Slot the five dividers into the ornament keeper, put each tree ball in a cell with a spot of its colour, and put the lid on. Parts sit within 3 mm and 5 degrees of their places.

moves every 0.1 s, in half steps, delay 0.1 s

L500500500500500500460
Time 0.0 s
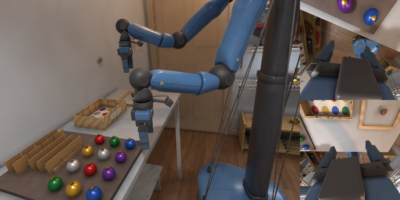C522 R465554507500600500514500599094e540521522 L489597392500600500514500599094e564550418

R507506507500502502500 L500498490500504500460
R515516519501504506500 L498494471500508500460
R527530534502506510500 L496488447500516500500
R541542553502508514500 L495482424500522500460
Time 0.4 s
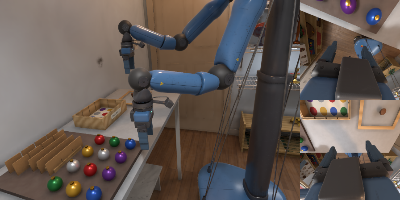C522 R469558511495600501517500599094e545527524 L489595386500600500521500598064e562549416

R551546566504512515500 L494476410500528500470
R556546573504512513500 L492474404500532500500
R557542577504514513500 L491470400500534500500
R559538578504514511500 L491466401498534500500
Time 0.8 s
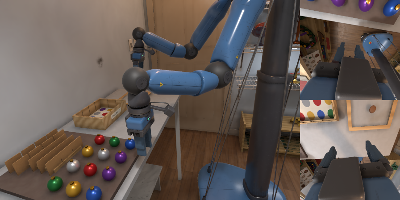C522 R479567525486599503525500597094e558539530 L488591367500600501540499592034e557545408

R561534578503514509500 L492462408498534502500
R563532580503514509500 L494462418500532502500
R561530580505514509500 L496466437500526500500
R562528582505514507500 L496474457498518500500
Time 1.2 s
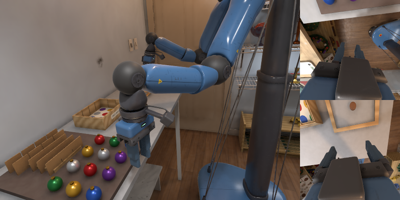C522 R493575545478597508536500593094e579551537 L486582347500600501563499577034e549535394

R562526582503514505500 L500486476498510500500
R562524582503514505500
R562522582503516505500 L500498500
R562522582503516505500
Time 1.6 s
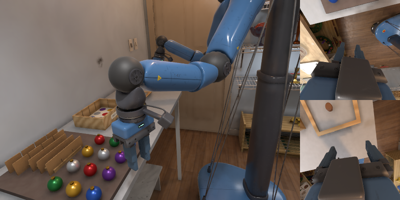C522 R505580561475596512545500589094e590554539 L486580343500600500567500574034e548534392

R562520582503514505500
R562518582503514505500
R562518582504516503500
R564518585504516503500
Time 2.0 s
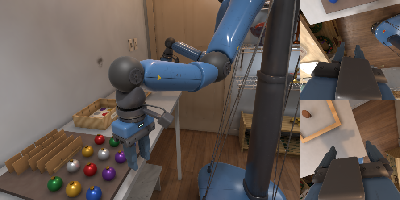C522 R521585582474595517556500583094e604556539 L486580343500600500567500575034e548534392

R562516582504514503500
R557514576504514503500
R545510562502512500500
R534508544502508500500
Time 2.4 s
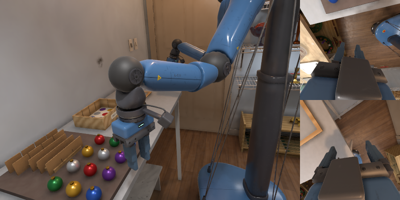C522 R533588598474594521564501577094e608556538 L486580344500600500567500575034e548534392

R518504525
R507502509
hold
hold
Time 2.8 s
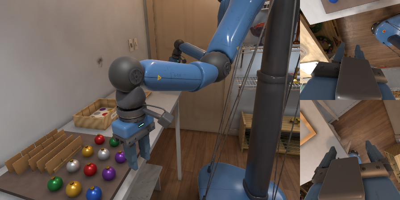C522 R535589602474594522565500576094e608556538 L486580343500600500567500575034e548534392

hold
B500503495
B499509488
B498516479
B498522471
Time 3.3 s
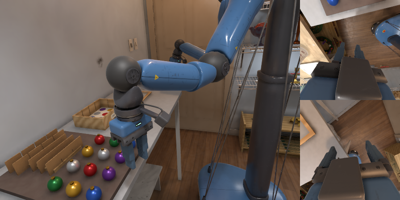C522 R537589602474594523567500574094e609556537 L484580345500600500568500574034e547534392

B498527464
B497532458
B497537451
B497541445
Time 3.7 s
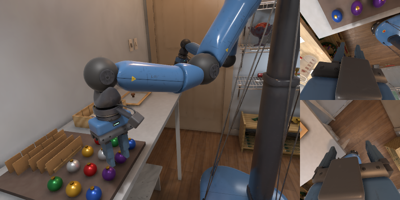C522 R550589599477594525574500567094e614556526 L469580348500600500575500566034e537534389

B497545440
B497547437
B497550433
B497551431
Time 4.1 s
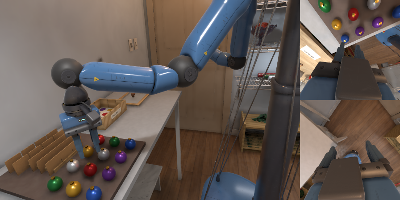C522 R571589590482594529585500552094e621556507 L446580359500600500586500551034e520534387

B497552430
B497553429
B497553429
B498551431
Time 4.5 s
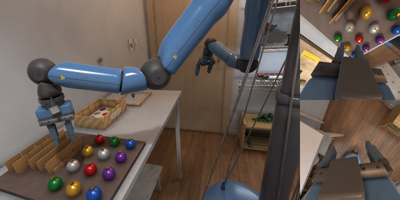C522 R595589573490594533595500530094e624556478 L418580379500600500596500529034e494534389

B498549434
B497547437
B497544441
B497540446
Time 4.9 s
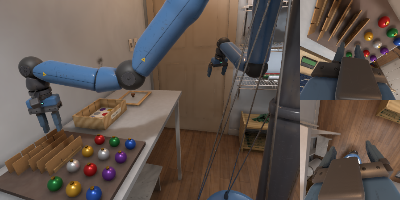C522 R612589556497594534599500510094e621556457 L399580401500600500600500509034e476534395

B497535452
B497531459
B498526465
B498520473
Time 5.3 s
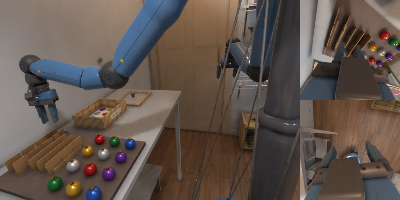C522 R620589542501594534600500497094e618556446 L390580417500600500600500496034e467534400

B498514481
B499508489
hold
hold
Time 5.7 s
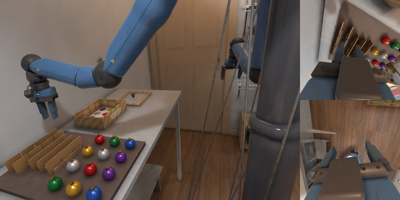C522 R624589536503594534600500491094e615556439 L385581425500600500599500489034e462534403

hold
hold
hold
hold
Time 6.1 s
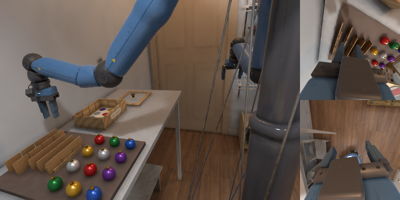C522 R625589536503594534600500491094e615556440 L386580426500600500599500489034e462534403

R498500500 L498502498
R500512500e500514500 L500512500e500514500
R502530500e500530500 L502528500e500530500
R502544500e500540498 L502540500e500540500
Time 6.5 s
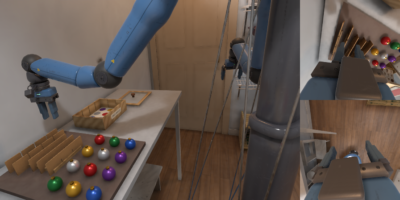C522 R624590536503594534600500491094e615557440 L386582425500600500599500490034e462535403

R500546500e500540498 L500544500e500542500
R500540500e500540500 L500542500e500540500
R500528500e500538502 L500530500e500536500
L500512500
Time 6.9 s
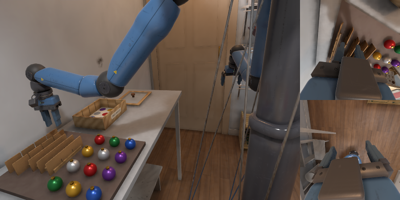C522 R624601536503594534600500491094e615568439 L386592425500600500599500489034e462546403

hold
hold
hold
hold
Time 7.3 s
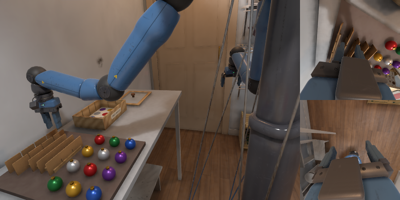C522 R624601536503594534600500491094e615569440 L386593425500600500599500489034e462546403

L487500490500504500500
L475500480500510500500
L458498467500516500500
L444496455500522500500
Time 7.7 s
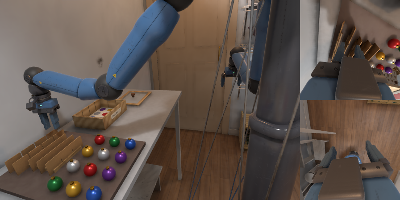C522 R624602536503594534600500491094e615569440 L382593422500600500599500484034e458543402

L439494450500524500500
L444498455500522500500
L460504470500514500500
L478510483500508502500
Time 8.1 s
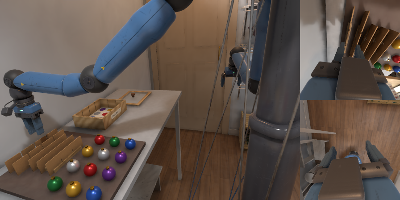C522 R624601536503594534600500491094e615569440 L370592412501600500595499468034e447533398

L491508495
hold
L500498500500500500500
hold
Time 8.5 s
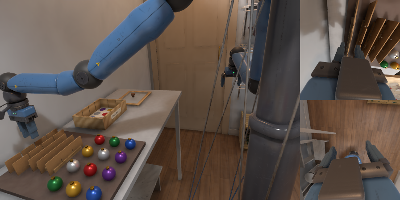C522 R624602536503594534600500491094e615569440 L368594411500600500594500466034e447531398

hold
L500518498
L500536498
L500544498
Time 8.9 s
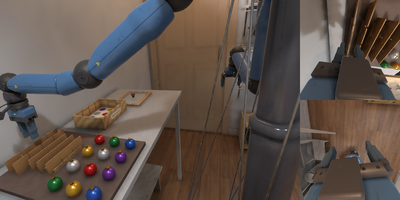C522 R624601536503594534600500491094e615569440 L368595411500600500594500466034e446531398

L500542500
L500534500
L500524500
L500512500
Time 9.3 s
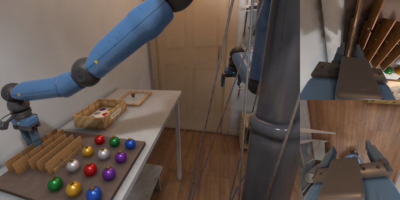C522 R624601536503594534600500491094e615569440 L368605411500600500594499466034e445529398

hold
hold
L502500500502500500466
hold
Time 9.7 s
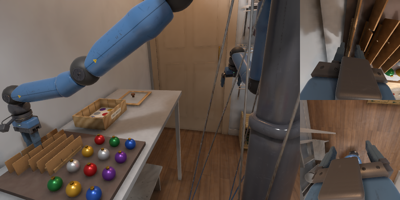C522 R624601536503594534600500491094e615569440 L368606411500600500594500466034e445529398

hold
hold
hold
hold
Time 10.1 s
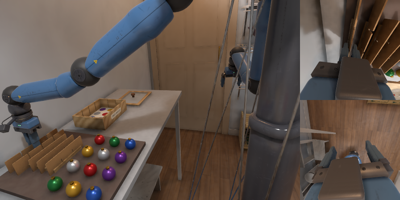C522 R624601536503594534600500491094e615569440 L368606411500600501594500466003e445529398

hold
hold
L500480498
L500458500
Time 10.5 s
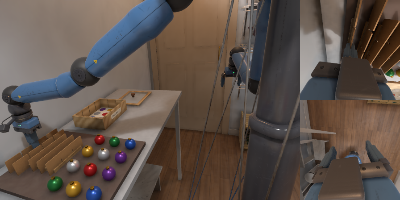C522 R624602536503594534600500491094e615569440 L368606411500600501594500466002e445529398

L505434507
L515420519
L534436544
L552464569
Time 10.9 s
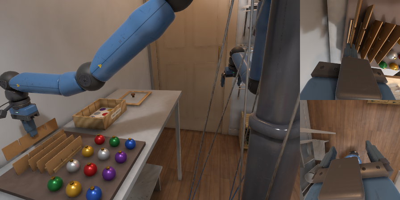C522 R624601536503594534600500491094e615569440 L371590415500600501594501466002e450535400

L562486584
L565498589
L566502587
L564500585
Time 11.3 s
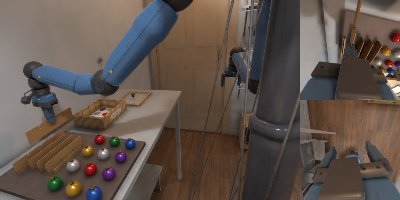C522 R624602536503594534600500491094e615569440 L383588432500600500594500466002e457542406

L564500585
L564502585
L564502585
L564500585
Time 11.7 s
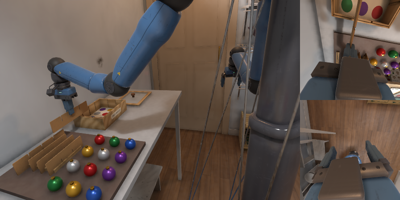C522 R624601536503594534600500491094e615569440 L399589453500600500594500466002e467547415

L566500587
L566502585
L564502585
L562500584
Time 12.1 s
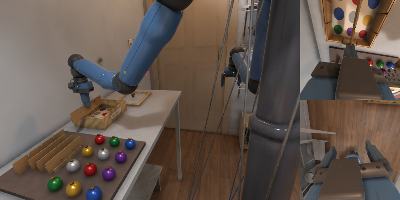C522 R624602536503594534600500491094e615569440 L413589473500600500594500466002e474547423

L560498582
L556500573
L541508553
L522514530
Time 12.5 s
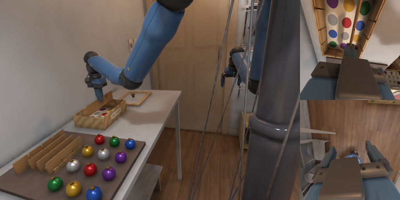C522 R624602536503594534600500491094e615569440 L425590489500600500594500466002e478546431

L508510511
hold
hold
hold
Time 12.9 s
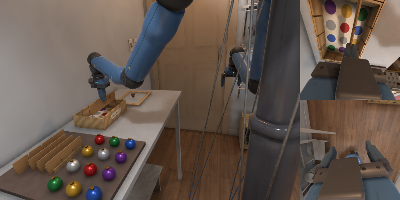C522 R624601536503594534600500491094e615569440 L426591490500600501594500466002e479546431

L500504498
L502510498
L502514498
L500514498
